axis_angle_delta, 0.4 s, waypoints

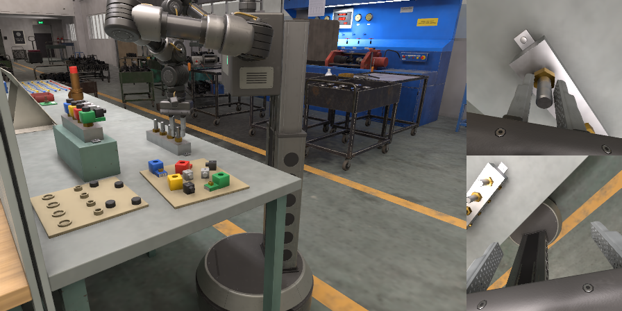R 334 -194 1163, 0 0 -100, 0 -100 0, 110. L 322 106 923, 0 0 -100, 96 -27 0, 26. Base. Camera 269 1306 1253, -12 -94 -33, -99 13 0

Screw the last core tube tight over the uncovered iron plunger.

right position: 0.0 0.0 0.0
left position: 0.1 0.0 0.0; rotation: 0.00 0.00 1.00 54.9
base: 0.0 0.0 0.0
